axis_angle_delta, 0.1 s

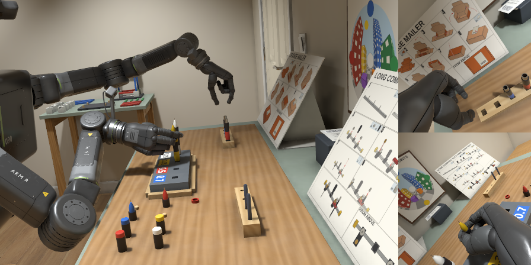R 501 41 111, 86 43 -28, 45 -89 1, 0, tips 18 48 121, 17 54 124, 7 40 80, -9 40 60, -21 39 54. L 644 356 139, 0 0 -100, -100 0 0, 13, tips 15 -27 125, 15 -67 125, 6 -43 74, -10 -40 66, -21 -39 60. Base. Camera 580 -996 371, -2 97 -24, 100 0 -10

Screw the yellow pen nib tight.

right position: 0.1 -0.2 0.0; rotation: 0.71 -0.11 -0.69 0.7; thumb: 0.6 4.2 -3.5; index: 0.7 -3.7 -2.4; middle: 0.0 0.0 0.8; ring: 0.0 0.0 0.0; little: 0.1 0.0 0.0
left position: 0.0 -0.1 0.0; rotation: 0.90 -0.22 -0.39 0.1; gripper: 1.3; thumb: 0.0 0.0 0.0; index: 0.0 0.0 0.0; middle: 0.0 0.0 0.0; ring: 0.0 0.0 0.0; little: 0.0 0.0 -0.1
base: 0.0 0.0 0.0
